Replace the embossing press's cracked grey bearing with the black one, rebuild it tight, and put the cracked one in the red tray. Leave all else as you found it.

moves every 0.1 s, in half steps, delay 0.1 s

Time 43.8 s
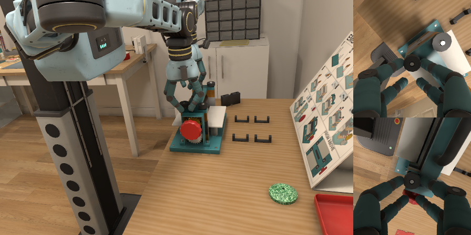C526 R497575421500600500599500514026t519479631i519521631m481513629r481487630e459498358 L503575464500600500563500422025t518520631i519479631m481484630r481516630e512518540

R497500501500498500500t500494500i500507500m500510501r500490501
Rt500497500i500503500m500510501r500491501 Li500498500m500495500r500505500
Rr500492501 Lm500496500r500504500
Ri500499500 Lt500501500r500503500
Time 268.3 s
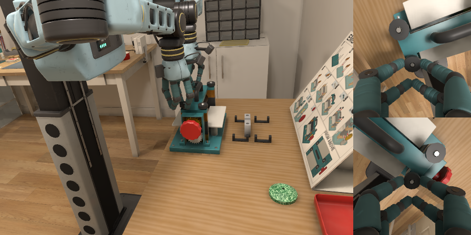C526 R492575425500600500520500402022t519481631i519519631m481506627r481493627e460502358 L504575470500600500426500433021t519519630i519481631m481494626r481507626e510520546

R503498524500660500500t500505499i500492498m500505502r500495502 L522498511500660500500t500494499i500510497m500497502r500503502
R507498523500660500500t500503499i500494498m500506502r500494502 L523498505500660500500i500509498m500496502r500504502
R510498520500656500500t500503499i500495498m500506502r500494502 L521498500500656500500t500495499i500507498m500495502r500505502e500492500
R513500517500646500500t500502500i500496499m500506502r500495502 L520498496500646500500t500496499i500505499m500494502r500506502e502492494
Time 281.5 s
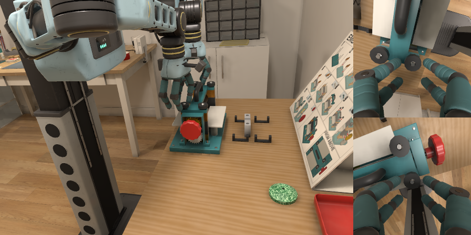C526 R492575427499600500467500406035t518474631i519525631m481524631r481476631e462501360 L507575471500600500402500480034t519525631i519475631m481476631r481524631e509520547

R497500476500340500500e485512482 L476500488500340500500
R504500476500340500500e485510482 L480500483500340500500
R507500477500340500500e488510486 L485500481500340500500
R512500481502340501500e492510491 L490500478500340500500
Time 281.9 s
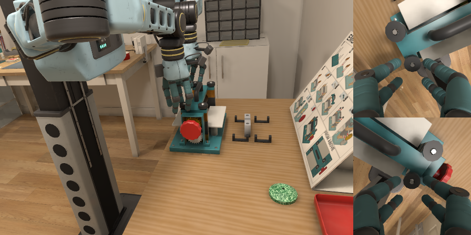C526 R492575423499600500551500414035t518474631i519525631m481525631r481475631e459503357 L503575469500600500453500412034t519525631i519475631m481475631r481525631e510520545

R517498487502340501500e496506494 L495498477500340500500
R518498489500346500500 L498498479500346500500
R519498493500356500500 L502498480500354500500
R515500499500384500500t500506500i500494500m500495500r500505500 L505500485500384500500t500495500i500506500m500505500r500496500
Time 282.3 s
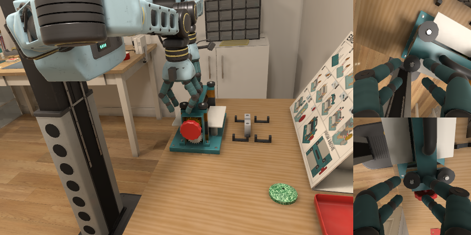C526 R495575421499600500598501483035t518474631i519525631m481525631r481475631e459504357 L503575465500600500536500407034t519525631i519475631m481475631r481525631e511521541

R508500501500426500500 L503500490500426500500
R504500501m500495500r500505500 Lt500494500i500506500m500505500r500496500
Rt500504499i500494498m500494499r500506499 Li500501500m500503500r500496500
R496498501500518500500t500510496i500483493m500485494r500516494 L495500503500518500500t500496499i500508498m500506499r500495499
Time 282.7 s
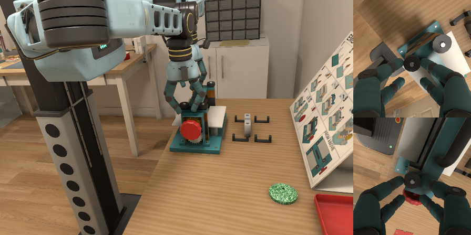C526 R497575421499600500599501515025t518479631i519521632m481519631r481480631e459505357 L504575464500600500564500423025t519520631i519479632m481480631r481521631e512521540

R489498501500560500500t500516493i500474488m500477489r500524489 L493500508500560500500t500489496i500519493m500516494r500484495
R482498503500600500500t500514494i500478490m500483492r500518492e495492496 L491500514500600500500t500487494i500522491m500519492r500482493
R477498505501632498500t500513496i500479492m500492497r500508497e494488498 L491498520500632500500t500490496i500518493m500511495r500489495
R478498510499648497500t500511497i500482494m500497500r500502500 L495498523500648500500i500517494m500504499r500496499
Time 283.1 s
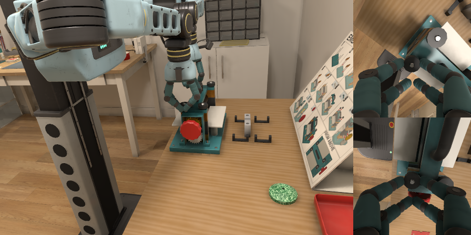C526 R495576421499600500596501472022t518481630i519519630m481506626r481494626e458504356 L503575466500600500525500403021t519518630i519481631m481494626r481507626e511521542

R479498514498656499500t500510497i500484495m500498500r500501500 L498498525500656500500t499492498i500513496m500497502r500502502
R481498519500658500500t500509498i500486496m500500501r500500501 L505498525500658500500t499494499i500511497m500496503r500504503
R486498523500660500500t500507498i500489496m500503501r500497501e511490512 L510498522500660500500t499495499i500509497m500495502r500505502
R490498524500660500500t500505499i500492498m500505502r500495502 L513498519500660500500t500495499i500507498m500494502r500506502
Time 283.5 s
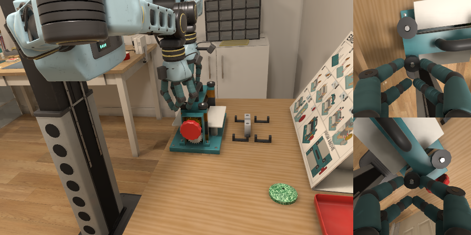C526 R492576424500600500541500409023t518481631i519519631m481508627r481493627e459503357 L504575469500600500443500418022t519519631i519481631m481491628r481510629e510520545

R496498524500660500500t500504499i500494498m500506502r500494502 L516498516498660499500t500496499i500505499m500494502r500506501e494490519
R503498524500660500500t500503499i500495498m500506502r500494502 L520498511498660499500r500505501
R507498523500662500500i500496499m500506502r500495502 L523498507500660500500t500497499i500504499m500496501r500504501
R510498520498656499500r500496501 L523498501500656500500
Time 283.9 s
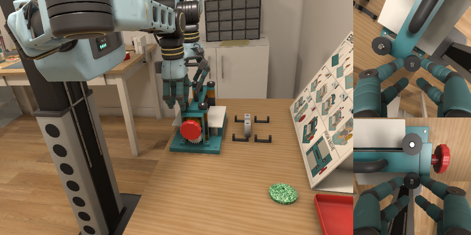C526 R492575428499600500456500410024t518480631i519520631m481514629r481487629e462501360 L507575471500600500400500492023t519520631i519480631m481486630r481516630e509519547

R513498517498646499500t501505499i500492498m500499500r500501500e517490520 L520498498500646500500t500496499i500505498m500499500
R511498512500616500500t500503499i500496499m500498499r500501499e512488516 L516498497500616500500t500498500i500503500r500499500
R506498506500572500500t499500500i500500499m500498500r500501500e507494511 L509498497500572500500t500499500i500499500m500501500
Rt500498500i500502500m500502500r500498500e503496505 Lt500502500i500498500m500499500r500501500
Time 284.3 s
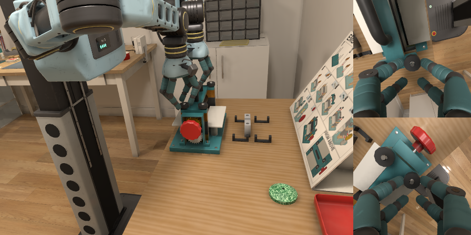C526 R494575430499600500409499459025t518479631i519520631m481514629r481486629e464500363 L510575470500600500418499557025t519520632i519479632m481484630r481517630e510519547

Rt500496500i500504500m500505500r500495500 Lt500504500i500496500m500496500r500504500
Rt500495500i500505500m500506500r500495500 Lt499505499i500495499m500492500r500506500
Rt500497500i500504500m500506500r500495500 Li500496500m500492501r500506501
Ri500502500m500506501r500494501 Lt500502500r500505501
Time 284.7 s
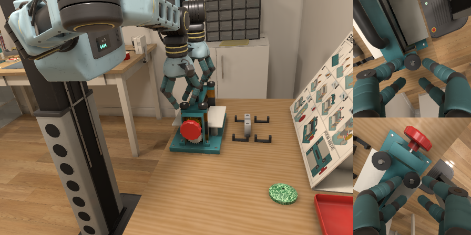C526 R494575430499600500407499463034t518475631i519525631m481519630r481482630e464499363 L510575471500600500421499561034t519525631i519475631m481479630r481521630e510519547

Rt501500500m500505501r500494501
R497500501500494500500m500504501 L496500501501494498500t500499500i500500499
R492500498500462500500r500497501 L492500504501462498500t500499500m500499500
R487500494501422498500 L487500506500422500500i500501500m500499500r500501500
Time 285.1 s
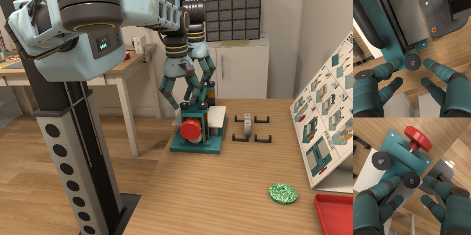C526 R494575430499600500409499459035t519475631i519525631m481524631r481476631e464500363 L510575471500600501418500557034t519525631i519475631m481476631r481524631e510519547

R485500489501384498500 L481498507500384500500
R484498484500360500500r500499500 L475498505500360500500e499500504
R487498481500348500500 L473498500500348500500e501496498
R491498476500342500500 L475500494500342500500
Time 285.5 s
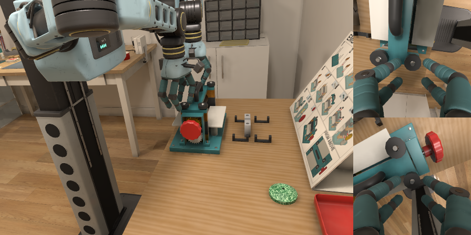C526 R492575428500600500456499410035t519475631i519525631m481524631r481475631e462501360 L507575471500600500400500491033t519525631i519475631m481475631r481525631e509519547

R495500475500340500500e483508482 L476500490500340500500
R500500475500340500500m500501500e484508484 L479500487500340500500
R505500478500340500500e487506488 L483500482500340500500
R511500480502340501500e490510491 L488500479500340500500
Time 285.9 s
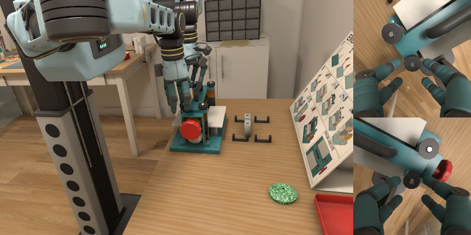C526 R492575424500600500542500409035t519475631i519525631m481525631r481475631e459503357 L504575469500600500443500418033t519525631i519475631m481475631r481525631e510519545

R516500484502340501500e494506494 L493500477500340500500
R517500487500342500500 L497498478500342500500
R520498492500350500500 L500498479500350500500
R518498495500366500500t500505500i500494500m500496500r500505500 L504498482500366500500t500495500i500506500m500505500r500495500
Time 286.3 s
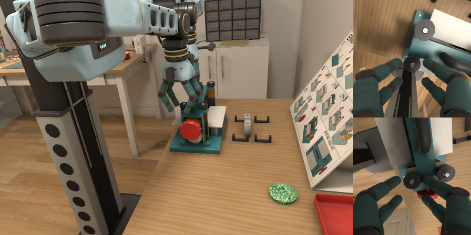C526 R495576421500600500596500473035t519475631i519525631m481525631r481475631e458504356 L503575466500600500526500404033t519525631i519475631m481475631r481525631e511521542

R513498500500406500500 L504500487500404500500
R506500500500446500500t500505500 Lt500495500r500495500
Rt500504500i500497500m500496500r500504500 Lt500497499i500505498m500504499r500495499
R497500501500500500500t500505498i500492497m500493498r500507498 L497498501501500498500t500491496i500515494m500514495r500486495
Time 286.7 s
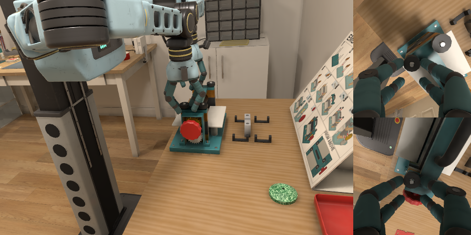C526 R497576421499600500599501514024t519480631i519520631m481521631r481480631e459505357 L504575464500600500563500422024t519520631i519480631m481480631r481520631e512521540

R491498501500534500500t500513495i500480492m500482493r500519493 L494498506500536500500t500486494i500523490m500521491r500479491
R487498500500570500500t500518492i500471486m500475488r500526487 L493498510500576500500
R482498503500602500500t500515494i500476489m500482492r500518491e496492499 L493498517500612500500t500487496m500511496r500489496
R479498506498622499500t500513495i500478491m500493498r500507497e498490499 L493498521500634500500t500489497i500519493m500504499r500496499
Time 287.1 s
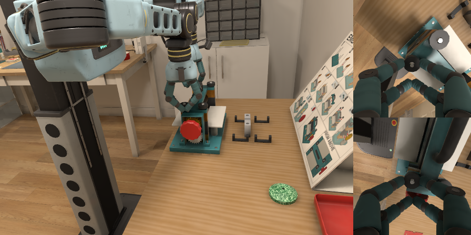C526 R495576421499600500599501485020t519482630i519518631m481506625r481495625e459505356 L503575465500600500536500407020t519518630i519482630m481494626r481506626e511521541

R480498510498634499500t500510497i500483494m500498501r500501501e501490503 L497498522500646500500t500490497i500517494m500502500r500498500
R481498513498638499500t500509497i500486495m500501501r500499501e504492506 L501498523500650500500t500492498i500514496m500499501r500501501
R484498516500640500500t500507499i500488497m500503502r500497502e504492506 L505498523498652499500t500494498i500510497m500497501r500503501
R486498519500640500500t500505499i500491497m500505502r500495502e508492509 L510498520498652499500t500496499i500508498m500494502r500506502
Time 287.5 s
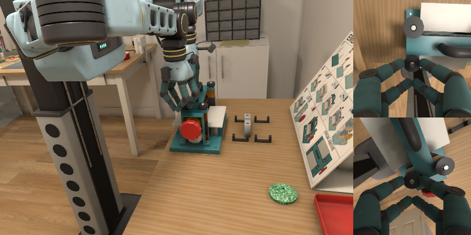C526 R493576423499600500563500422021t518481630i519518631m481508627r481493627e459503357 L503575469500600500457500410021t519519630i519481631m481492627r481507627e510520545

R489498520500640500500t500504499i500493498m500507502r500494502e511492512 L515498518500654500500t500497499i500506498m500493502r500507502
R493498521500640500500t500504499i500494498m500507502r500493502e514494515 L519498514500654500500t500497500i500505499m500493503r500507503
R499498523500640500500t500503500i500495499m500506502r500494502e516494516 L520498511500654500500r500505502
R502498521498638499500i500496499m500505501e517492518 L522498505500650500500t499494499i500508498m500501500r500499500
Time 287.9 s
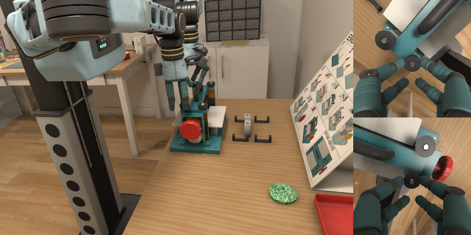C526 R492576426499600500491500400022t518481631i519519631m481515629r481486629e461502359 L506575471500600500404500472022t519520631i519482631m481485630r481514630e509519547

R505500518498632499500m500503501e515492518 L519498500500644500500i500507498
R507500517498618499500t500502499i500497499m500501500e514492515 L518500497500628500500t500496498i500505498m500501499r500499499
R505500510500582500500t500501500i500499500m500499500r500501500 L511500497498590499500t500499499i500501499m500499500r500501500
Rt500499500i500501500m500499500r500500499 Lt501502500i500499500m500497501r500503501
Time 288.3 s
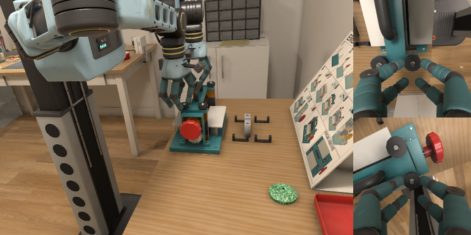C526 R493576429499600500432499427023t518480631i519520631m481517630r481484630e463501362 L509575471500600500409499542022t519520631i519481631m481486629r481513629e510519547

Rt500497500i500503500m500502500r500498500 L502498501t500504500i500497500m500495501r500505501
R497498501500500500500t500495500i500505500m500505500r500495500 L497498501500500500500t500505500i500495500m500493501r500507501
R495498496500468500500t500494500i500505500m500507501r500492501 L493498502500464500500t500505500i500494500m500492501r500509501
R492498493501432498500t500497500r500493501 L486500504500426500500t500502500i500496500m500493501
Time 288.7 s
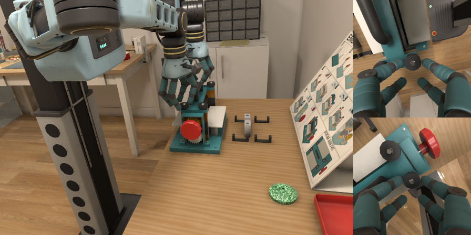C526 R493575429499600500429499429032t518476632i519523632m481520630r481481630e463501362 L510575471500600500411500546031t519525631i519477631m481480630r481519630e509519547

R490500486501398498500m500504501r500494501 L480500504501388498500
R491500482500378500500e487508483 L476500503500366500500r500503500
R492500479500366500500m500502500e484504484 L475498498500354500500m500498500
R496500480500362500500 L477498493500350500500e504502489
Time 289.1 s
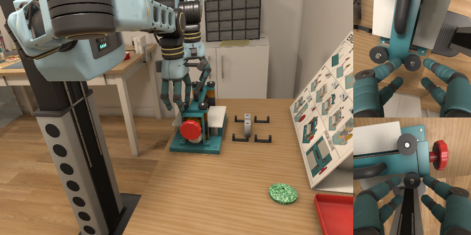C526 R492575426500600500482500402035t518474632i519525632m481524631r481476631e461502359 L506575471500600500402500481034t519525631i519475631m481476631r481524631e509520548

R500500479500360500500 L478498489500348500500e505498483
R504498480500360500500 L481498486500348500500
R508498482500360500500 L485500482500348500500
R511500485500360500500 L488500479500348500500
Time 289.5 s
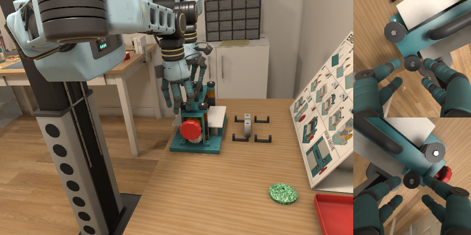C526 R492575423500600500556500417035t518475632i519525632m481525631r481475631e459503357 L504575469500600500448500414034t519525631i519475631m481475631r481525631e510520545

R514500488500362500500 L492500479500348500500
R516500490500362500500e501506498 L498500479500348500500
R517500493500370500500e502500501 L502500480500356500500
R516498497500382500500t500506499i500494499m500495500r500505500 L504500482500372500500t499494500i500505500m500505500r500495500
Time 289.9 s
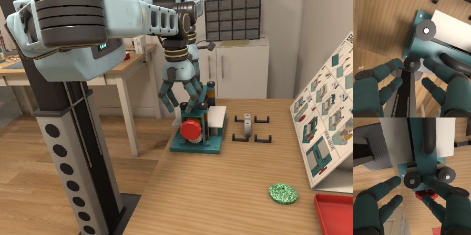C526 R495576421499600500598500478035t518475632i519525632m481525631r481475631e459504356 L503575466500600500528500404034t519525631i519475631m481475631r481525631e511521542

R511498499500418500500 L504500489500410500500t499490500r500491500
R506498502500454500500t500506499r500505500 L502498494500450500500t500495500i500505500r500496500
Rt500505500i500495500m500495500r500505500 Lt500498500i500505500m500505500r500496500
Rt501500500i500498500m500496500r500505500 Lt500501499i500501499m500504500r500497500
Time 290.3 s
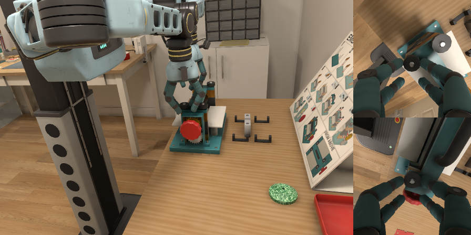C526 R497576421499600500599501514024t518480631i519521631m481520631r481480631e459504357 L504575464500600500563500422025t519520631i519479632m481480631r481519631e512522540

Ri500501500m500496500 Lm500504500
Rt500513495i500480492m500482493r500518492 Lt500486495i500520492m500518493r500482493
Rt500525488i500463480m500467481r500533480 Lt500473488i500538479m500534480r500466480
Rt500532482i500455469m500460470r500540470 Lt500465480i500548464m500542466r500458466
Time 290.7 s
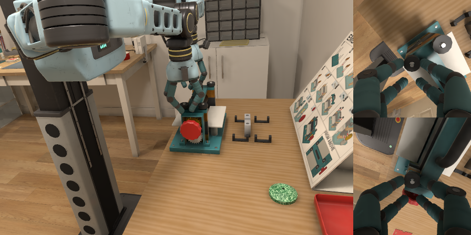C526 R497576421499600500599501515020t519482630i519518631m481506627r481495626e459504357 L504575464500600500563500423021t519518630i519481631m481494627r481505626e512522540

Rt500528485i500459473m500473480r500527480 Lt500469482i500545468m500530476r500470476
Rt500527486i500460475m500475482r500525483 L494498498500498500500t500471484i500543471m500527480r500473480
R496498501500512500500t500526487i500462476m500476484r500523484 L494498500500510500500t500473486i500541474m500525482r500475482
R492498499500536500500t500525488i500463478m500477485r500523485 L491498503500532500500t500474487i500540475m500524483r500476483
R489498501500562500500r500522485 L489498507500558500500t500475488i500539477m500523485r500477485
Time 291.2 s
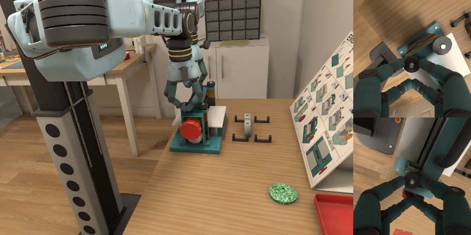C526 R497576421499600499599501512019t519483630i519518631m481505626r481496626e459504357 L504576464500600500562501421019t519517630i519481630m481495626r481505626e511522540

R485498501500582500500t500524489i500464479m500478486r500521486 L491498510498574499500i500538477m500522485r500478485
R484498503500596500500m500479486r500521487 L489498513498590499500t499476489i500538478m500522486r500478486
R483498507500606500500i500465480m500479487r500520487e500494500 L491498516500604500500i500537478m500521486r500479486e499490516
R482498509500614500500e499488502 L494498519500614500500i500537479
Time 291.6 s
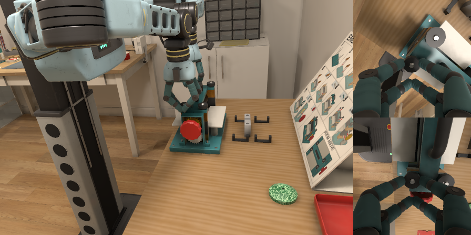C526 R495576421499600500595501468019t519483630i519518631m481506626r481496626e458504356 L503575466500600500526500403019t519517630i519482630m481495626r481505626e511521542

R484498512500620500500t500523490i500466481r500520488 L496498520500620500500t499476489i500535480m500520487r500479487
R486498512500614500500m500480488 L496498518500614500500r500480487
R489498513498600499500r500519488 L499498516500602500500t499476489i501534481m500519488r500480488
R493498510500574500500t501522490i500467482m500481488r500519488 L503498511500576500500
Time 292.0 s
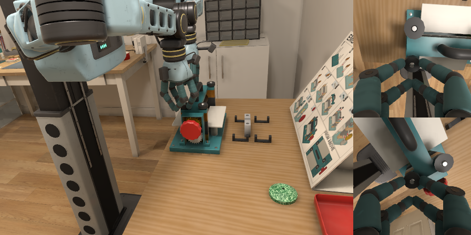C526 R492576423500600500558500419020t517482630i519518631m481506627r481496626e459503357 L503575468500600500465500406019t519517630i519482630m481495626r481505626e510520545

R494498506500546500500 L501498509500546500500t499477490i501534482m500519489r500481489
Rt501512496i500482493m500490495r500510495 Lt499488496i500518493m500510495r500490495
Rt501500500i500499500m500499500r500500501 L499498504500508500500t499500500i500501500m500500499r500500499
R503500503500502500500t500497500i500503500m500502500r500498500 Lt499502500i500498500m500498500r500502500
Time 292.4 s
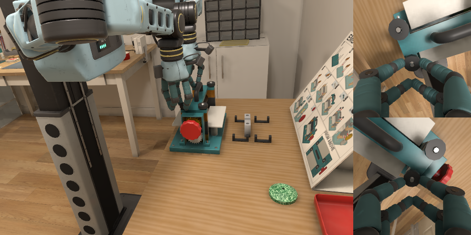C526 R491576424500600500536500407020t517482630i519518631m481506627r481495626e459503357 L503575469500600500442500418020t520518630i519481631m481494627r481505627e510520546

Rt500496500i500504500m500504500r500496500 Lt499504500i500497500m500496500r500504500
R501500503500500500500t501493500i500506499m500511501r500489501 Lt499506500i500494500m500490502r500511502
Rt501493501i500507500m500513503r500486503 L497500501t499507500i500494500m500487503r500514503
Rt502495500i500503500m500513503r500486503 Lt500505500i500497499m500487503r500513503
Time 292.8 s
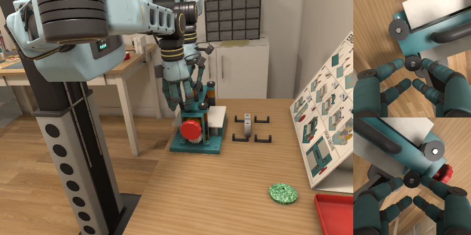C526 R492576424499600500535500406031t517476631i519523631m481513628r481489628e459503357 L504575470500600500442500419030t519524631i519477631m481488627r481512627e510520546

Rt501500500r500490502 Lt500500501i500499500m500490503r500510503
Rt501502500m500506501r500494501 Lt500498500r500506502
Rr500496501 Lm500496501r500504501
Rt500505500i500495500m500497501r500503501 Lt500495500i500505500m500504501r500496501
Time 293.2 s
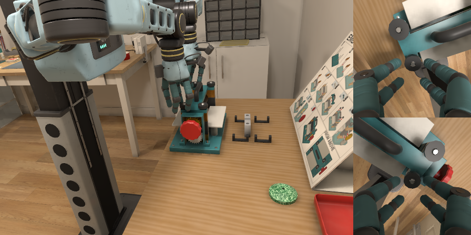C526 R492576424499600500535500406035t518475631i519525631m481523630r481477630e459503358 L504575470500600500441500419034t519525631i519475631m481477631r481523631e510520546

Rt500510500i500490500m500497501r500503501 Lr500496500
Rt500505500i500495500m500496500 Lt500496500i500505500
Rt500504500i500495500m500495500r500504500 Lt500495500i500505500m500505500r500495500
Rt500499500i500501500m500495500r500505500 Lt499500500i500505500m500504500r500495500
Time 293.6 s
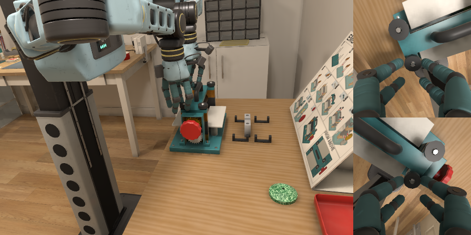C526 R492576424499600500535500406025t518480631i519521631m481521631r481479631e459503357 L504575470500600500441500419026t519521631i519479631m481481631r481520631e510520546

Rt500501500i500499500m500498500r500502500 Lt500499500i500501500r500499500
Rt500514495i500479492m500482493r500518493 Lt500486495i500520492m500520491r500482492
Rt500527487i500461478m500466479r500534479 Lt500474487i500536479m500535478r500466479
R498498499500504500500t500532481i500454468m500460470r500540470 L498498499500504500500t500469483i500542471m500538471r500462472
